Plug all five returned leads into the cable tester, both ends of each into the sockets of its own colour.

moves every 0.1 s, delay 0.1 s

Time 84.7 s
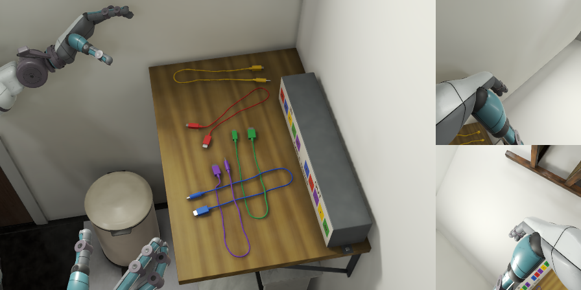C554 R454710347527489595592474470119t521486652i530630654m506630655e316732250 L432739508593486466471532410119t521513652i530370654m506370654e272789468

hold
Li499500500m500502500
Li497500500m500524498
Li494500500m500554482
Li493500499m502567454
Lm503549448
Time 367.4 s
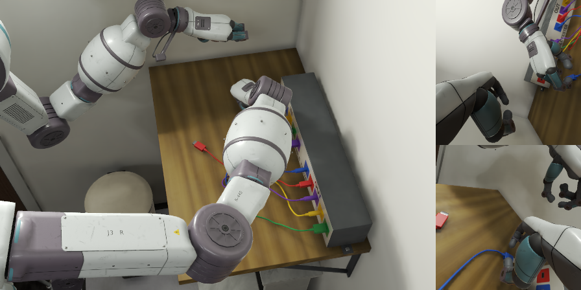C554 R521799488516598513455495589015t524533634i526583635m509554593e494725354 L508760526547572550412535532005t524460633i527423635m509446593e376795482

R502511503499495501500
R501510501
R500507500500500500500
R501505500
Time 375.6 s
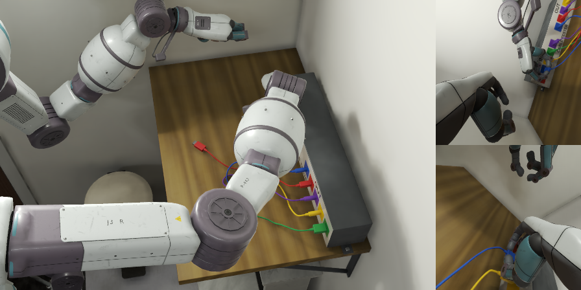C554 R541793488521598506489496599004t525539633i528572635m509556578e496717356 L508760526548572550412536532005t524460633i527423635m509446593e376795482

hold
R502500499t501511496i501490495e501496500
R500500499t501500500i500499500
Rt500499500i500501500
R499501500499500499500t500499500
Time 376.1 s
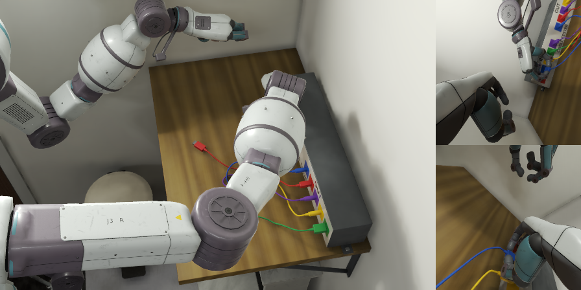C554 R541792488521597506490496599005t526539634i528572636m509556578e496716356 L509760526548572550412536532005t524460633i527423635m509446593e376795482

R497501499496499495500t500499500i500501500
R494502499493498491500t500499500
R491502499490497487500t500496499i500504499
R490503499489497485500t500495499i500504499
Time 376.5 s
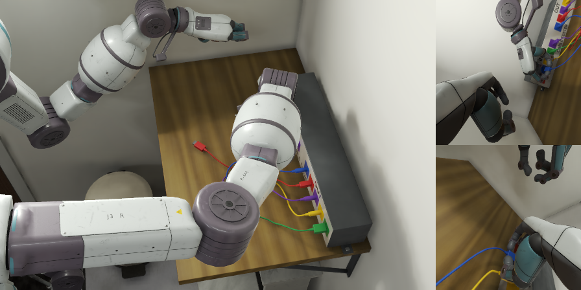C554 R540793487530596500488504599007t525537634i528574636m509556578e497713357 L509760526547572550412536532005t524460633i527423635m509446593e376795482

R492501500491497486500t500497500i499504500m500499502
R494501500493498490500t500501500i499503500m500499507
R497500499496499495500t499503500i499501500m500501508
Rt499503500m500500507
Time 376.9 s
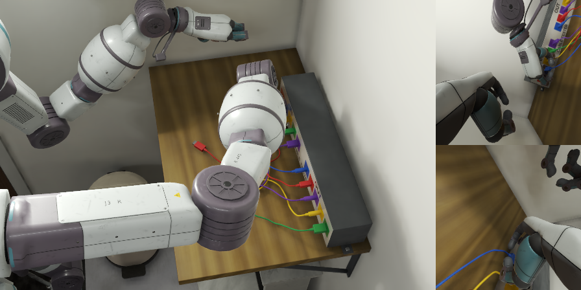C554 R537793487546588490486519597012t525535633i527579635m509555582e498706362 L508760526547572550412536532005t524460633i527423635m509446593e376795482

Ri499500500m500500507
Rm500499506
R500500500i500498500m499499505
R500501499t500504500i501495500
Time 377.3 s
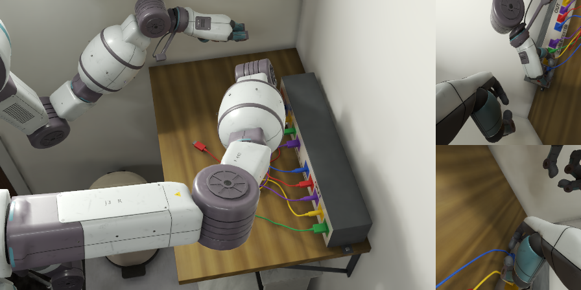C554 R537793487546588489486519597010t524537633i526579635m509555591e498706362 L509760526547572550412536532005t524460633i527423635m509446593e376795482

R500502498m500500501
R501502499499499500500t500504500i500495500
Rt500503500i500495500
R500500500500500499500t500503500i500495500
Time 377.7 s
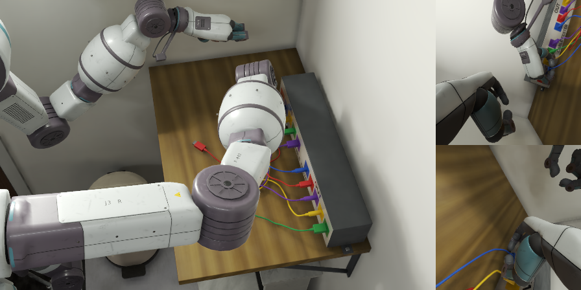C554 R538794486546588489485520597003t524541633i527573635m509554593e498706362 L508760526547572550412536532005t524460633i527423635m509446593e376795482

R500500500t500503500i501495500
R502499501500500500500t500504500i501495500
R504499502t500504500i501496500
R505499502t500504500i500497500
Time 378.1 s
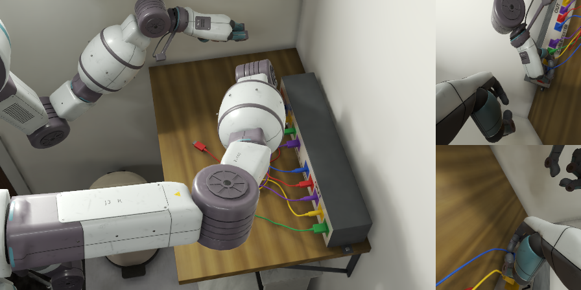C554 R538794486546588489486520597000t525544634i528567636m509554593e498706362 L508760526548572550412536532005t524460633i527423635m509446593e376795482

R506500502t500506497i501494497m500500499e500497503
R508500502t500514493i502487492m500500496
R509500501t501521488i504481487
R509501501m500500496
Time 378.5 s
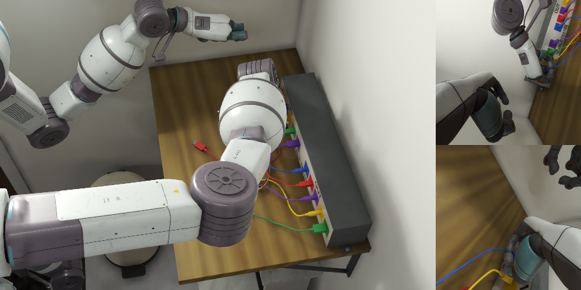C554 R539793487546588489486520597000t527546633i531565635m509555590e498705363 L508760526548572550412536532005t524460633i527423635m509446593e376795482

R509501501m500500496
R510500501m500500496
Rm500500496
Rm500500496
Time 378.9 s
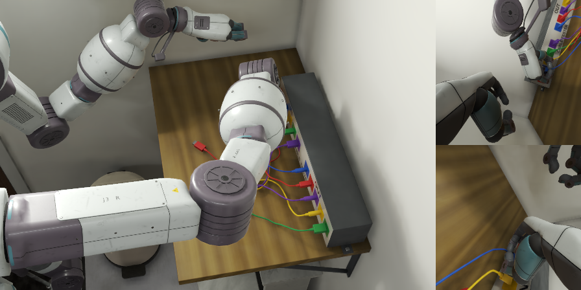C554 R539794487546588489485520597000t527546632i528565635m509555585e497706364 L508759526548572550412536532005t524460633i527423635m509446593e376795482

hold
R509500500t501519490m500500497
R504501499t500512494i502490493m500500501
R500501499t498498500i499506498m500500507
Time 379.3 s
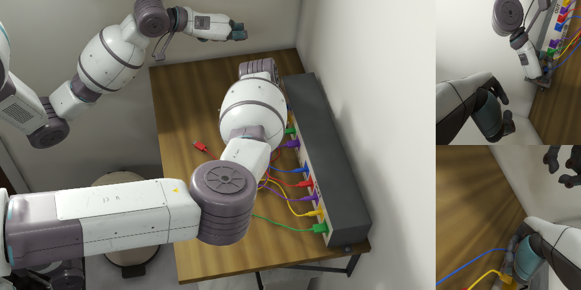C554 R539794487546588489486520597000t527546632i528565635m509555581e497705364 L508759526548572550412536532005t524460633i527423635m509446593e376795482

R498500499t498488501i498517500m500498510
R498498499t498485502i498518501m500498506
R497495500t498485503i498514502m500499504
R495492500t499495500i499505500m500502503
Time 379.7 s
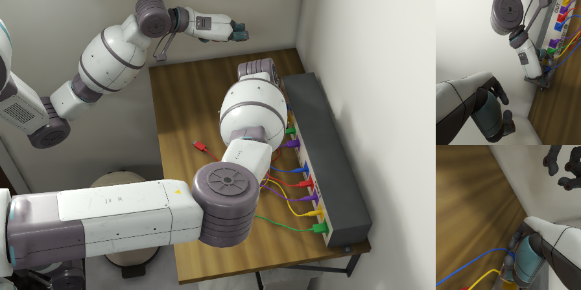C554 R539793487546588489486520597012t525535633i526581635m509553590e498705363 L509760526547572550412535532005t524460633i527423635m509446593e376795482

R489490497500498500500i499500500
R483489494500495501500t500502499i500499500e504491488
R478490492501485502500e505492481
R476491490502475504500e505498477
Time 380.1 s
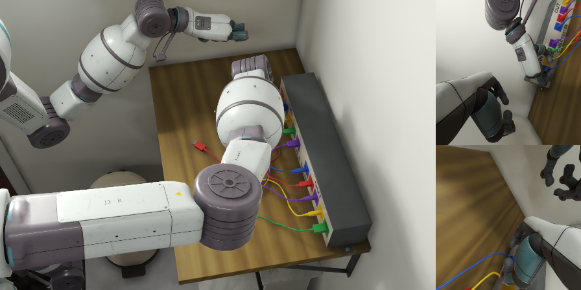C554 R532788486547588494476519595016t524533633i526583635m509555593e499702358 L508760526548572550412536532005t524460633i527423635m509446593e376795482

R475494489502468505500
R475495489502466506500
R474496489501465506500
R473498488500465506500
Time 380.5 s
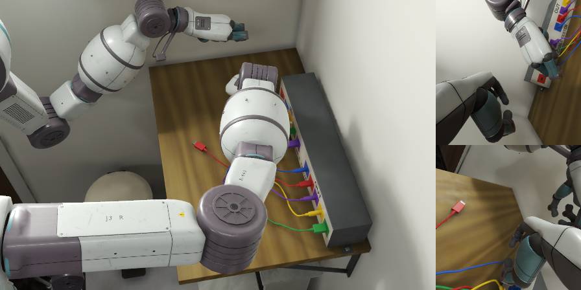C554 R522786483540591514439514578015t524533633i526583635m509555593e500705351 L508760526548572550412536532005t524460633i527423635m509446593e376795482

R473499488499465507500e495520501
R473501487499464507500e495515509
R473503487498464506500e495511516
R473505486497464506500e494509521
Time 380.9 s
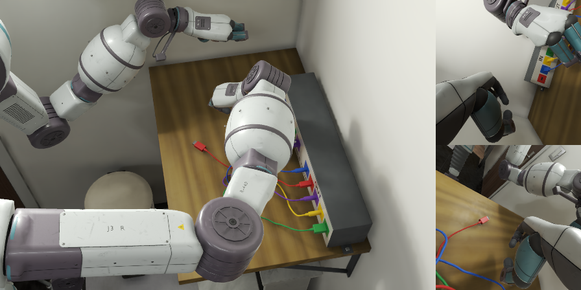C554 R510786478521593530408508538015t524533633i526583635m509555593e498713350 L508760526548572550412536532005t524460633i527423635m509446593e376795482

R473506486496464505500e494506526
R474506486495464504500e494502529
R474507486494464504500e494499532
R474508486494464504500e493498533
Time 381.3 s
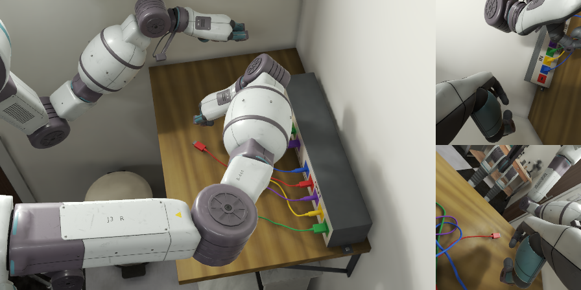C554 R496789472496595530402502481015t524533633i526583635m509555593e496715361 L508760526547572550412535532005t524460633i527423635m509446593e376795482

R475508485494464503500e492497533
R476508485494465502500e491497532
R479508488494471501500e491503526
R484506491495478500500e491511518
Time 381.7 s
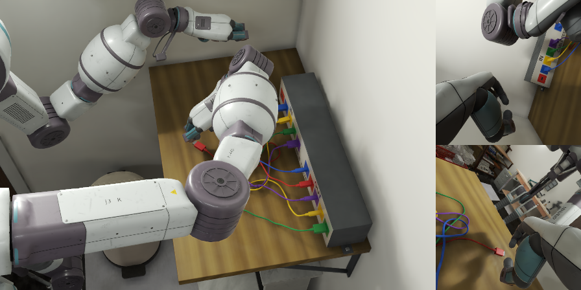C554 R486792466481597518422496438015t524533633i526583635m509555593e493715372 L508760526547572550412536532005t524460633i527423635m509446593e376795482

R492504495497487500500e493510510
R497501498
hold
hold
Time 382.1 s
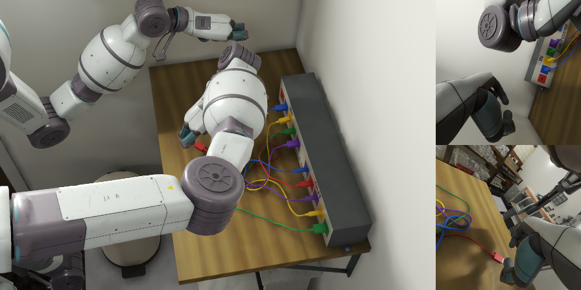C554 R483793464479597513429494430015t524533633i526583635m509555593e491718375 L509760526547572550412536532005t524460633i527423635m509446593e376795482

R502508498499500499500
R505514497
R505518496499500499500
R505517497
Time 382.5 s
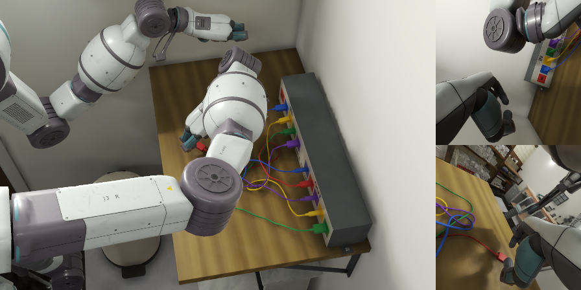C554 R485797463480597512429494430015t524533633i526583635m509555593e491719375 L508760526547572550412535532005t524460633i527423635m509446593e376795482

R503516498
R502513499
R500509500
R500506500
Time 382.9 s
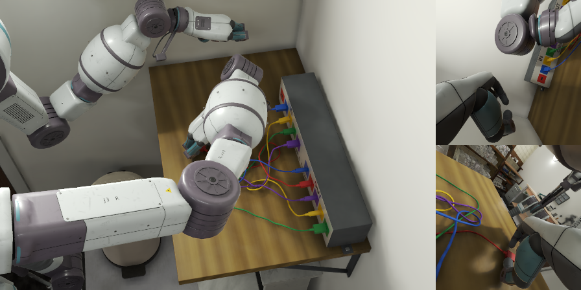C554 R486803462480597512429494430015t524533633i526583635m509555593e489722376 L508760526547572550412536532005t524460633i527423635m509446593e376795482

R500504500
hold
hold
Ri500498500m500500499
Rt501503499i501496499m500500497
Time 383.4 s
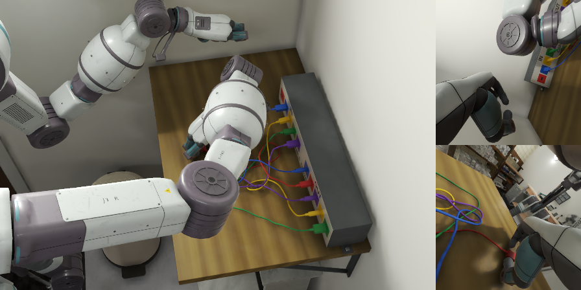C554 R486804462481597512429494430015t524533633i526583635m509555593e489723376 L508760526547572550412536532005t524460633i527423635m509446593e376795482

R501501499t501506498i501493497m500499496
Rt501509498i501491497m500499496
Rt501508498i501493498m500500496
R500501500i501495499m500500496
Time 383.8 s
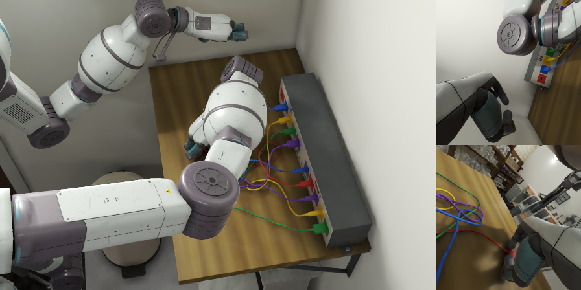C554 R486804462481597512429494430005t525540631i527576632m509554589e489723376 L509760526547572550412536532005t524460633i527423635m509446593e376795482

Rt500502500i500498500m500500496
R500502500t500500501i500499501m500500496
Rm500500496
Rt500502500i500498500m500500496
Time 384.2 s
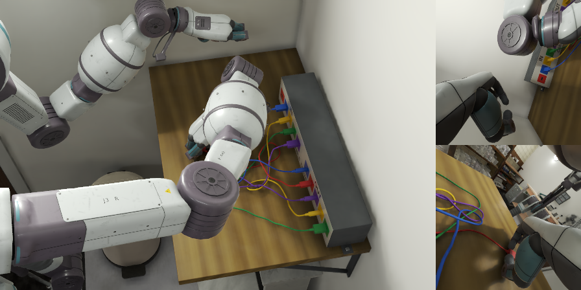C554 R486804462481597512429494430004t525540632i527575633m509554583e489723376 L508760526548572550412536532005t524460633i527423635m509446593e376795482

Rt500503499i500497499m500500496
Rt501504499i501496499m500501497
Rt501505498i501495498
Rm500501499
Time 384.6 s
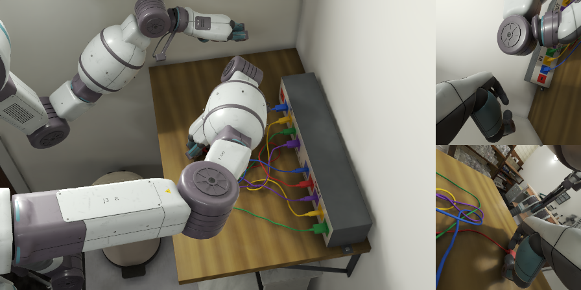C554 R486804462481597511429494430004t525541631i527575633m509555579e489723376 L508760526547572550412536532005t524460633i527423635m509446593e376795482

Rt500508498i501492498
R500500500e501496501
R500498500e502495501
R500496500
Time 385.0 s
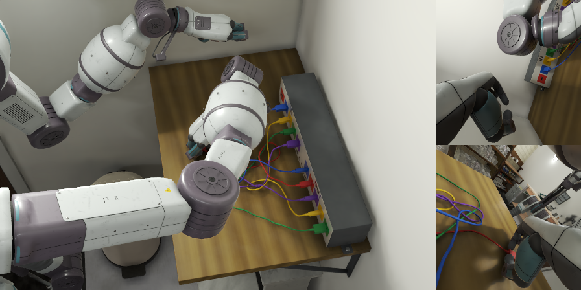C554 R486804462481597511429494430004t524541632i527575634m509556579e489723376 L508760526548572550412536532005t524460633i527423635m509446593e376795482

R500493501t501504498i501495497
R501487504500502500500t501502499i501497498
R502485508499506500500
R504486515499517500500t500502500
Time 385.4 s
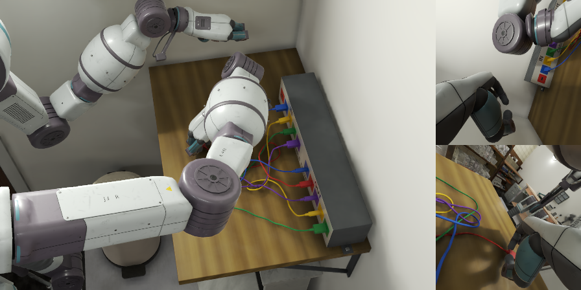C554 R486800463481597512428494431004t525541632i527575634m509556579e490721376 L509760526548572550412536532005t524460633i527423635m509446593e376795482

R506489522500527500500e501501496
R508492525500533500500t500504499i500496498e502503493
R510493527500535499500t501505498i501495498e502504491
R513495526500536499500t501506498i501494498e503505488
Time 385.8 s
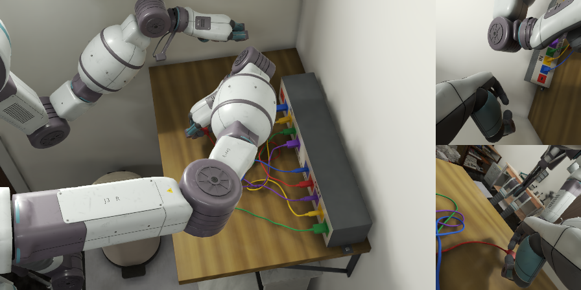C554 R490796472487598516407494463004t524540633i527575634m509556579e490721375 L509760526548572550412536532005t524460633i527423635m509446593e376795482

R517494524500537500500t501507497i501493497e504504485
R520495522501537500500t501508497i501492496e504504482
R522495521501537500500t501509497i501491496e504503481
R524496519501537500500e505502480
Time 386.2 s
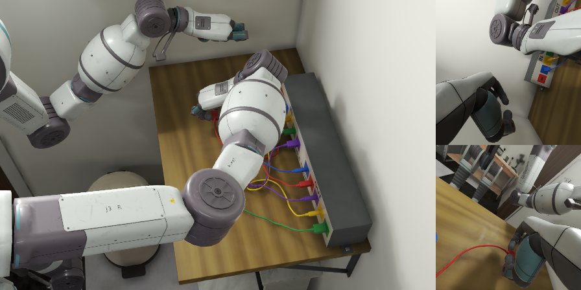C554 R497794482498598519401495515004t525541632i527575635m509556579e491722371 L509760526548572550412536532005t524460633i527423635m509446593e376795482

R524497517500537500500e506501480
R525497516500536499500e506499481
R526497516501536499500e506495482
R526497515501536500500e507491485
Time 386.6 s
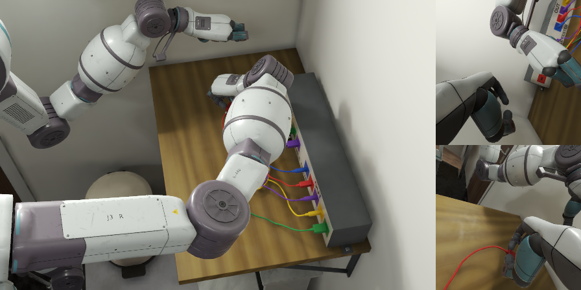C554 R508792489508598516422496562003t524541633i527575635m509556579e493722364 L509760526548572550412536532005t524460633i527423635m509446593e376795482

R527497513501537500500
R527498512501537500500
R527497511501536499500
R525498508500532500500e506475501
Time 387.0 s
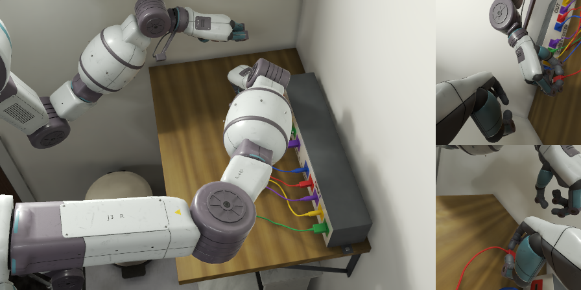C554 R520791494514599510464496593003t524541633i527575635m509556579e495717360 L509760526548572550412536532005t524460633i527423635m509446593e376795482

R522499506501528500500e505476504
R522500506501518499500
R521502505500509499500
R518502504t501507498i502492496
